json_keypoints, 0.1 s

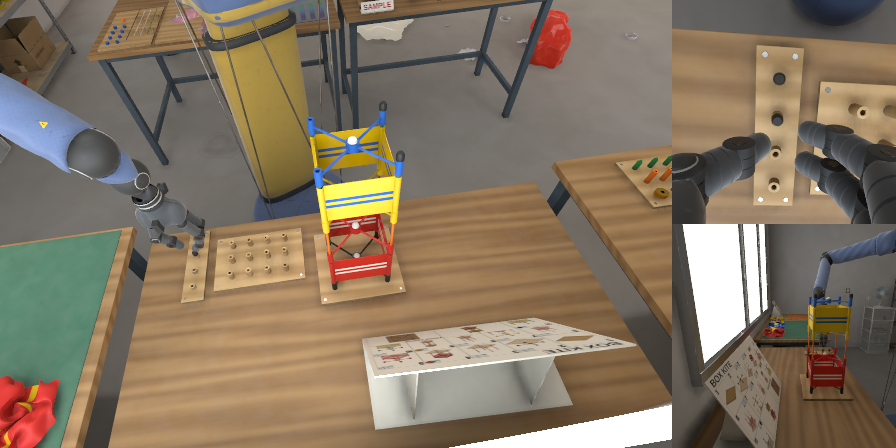R 459 -506 97, -2 6 -100, 42 91 5, 22, tips 0 -23 177, 15 22 178, -15 21 178. Base. Camera 1149 -404 869, -54 27 -80, 53 85 -7
{"arm": {"points": [460.8, -513.1, 216.8, 449.7, -525.1, 96.1, 467.3, -486.8, 98.1], "thumb": [0.0, -23.2, 177.1], "index": [15.2, 21.9, 178.3], "middle": [-15.2, 21.1, 178.0]}, "base": [0.0, 0.0, 0.000]}

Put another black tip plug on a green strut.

{"arm": {"points": [457.4, -518.4, 202.2, 447.2, -530.5, 81.5, 464.7, -492.4, 83.4], "index": [15.2, 22.6, 178.3], "middle": [-15.2, 21.6, 178.5]}, "base": [-0.1, 0.0, 0.000]}
